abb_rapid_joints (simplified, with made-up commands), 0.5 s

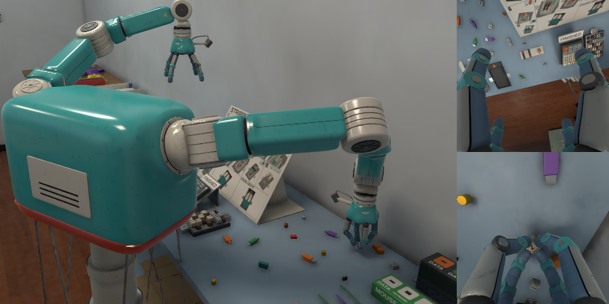R joints 81 84 -117 90 -74 47 -108, 408 -536 32, 0 0 -100, 51 -86 0, 11, tips 0 -12 123, 12 0 123, 0 12 123, -12 0 123. L joints 111 40 -73 65 -71 106 -37, 514 128 406, 0 0 -100, 0 -100 0, 126, tips 0 73 123, 73 0 123, 0 -73 123, -73 0 123. Torso joints 438. Base. Camera -659 -743 702, 80 47 -37, 51 -86 1
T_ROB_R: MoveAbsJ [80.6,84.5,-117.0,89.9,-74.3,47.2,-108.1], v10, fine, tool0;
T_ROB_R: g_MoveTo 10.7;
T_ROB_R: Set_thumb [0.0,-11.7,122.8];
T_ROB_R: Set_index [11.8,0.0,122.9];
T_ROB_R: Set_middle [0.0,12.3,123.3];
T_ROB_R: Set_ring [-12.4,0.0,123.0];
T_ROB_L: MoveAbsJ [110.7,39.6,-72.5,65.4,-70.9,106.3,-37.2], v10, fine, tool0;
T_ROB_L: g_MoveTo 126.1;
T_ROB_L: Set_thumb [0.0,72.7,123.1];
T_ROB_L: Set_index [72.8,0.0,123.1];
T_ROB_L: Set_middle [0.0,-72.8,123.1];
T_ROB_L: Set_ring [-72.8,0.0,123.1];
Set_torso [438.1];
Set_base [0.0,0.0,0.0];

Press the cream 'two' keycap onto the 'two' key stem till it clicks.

T_ROB_R: MoveAbsJ [93.7,87.4,-121.5,110.1,-84.5,51.6,-54.2], v300, fine, tool0;
T_ROB_R: g_MoveTo 0.0;
T_ROB_R: Set_thumb [0.0,-4.7,119.1];
T_ROB_R: Set_index [2.8,0.0,117.9];
T_ROB_R: Set_middle [0.0,1.4,117.6];
T_ROB_R: Set_ring [-2.3,0.0,117.5];
T_ROB_L: MoveAbsJ [110.7,39.5,-72.5,65.3,-70.9,106.3,-37.2], v10, fine, tool0;
Set_base [-0.3,0.0,0.0];
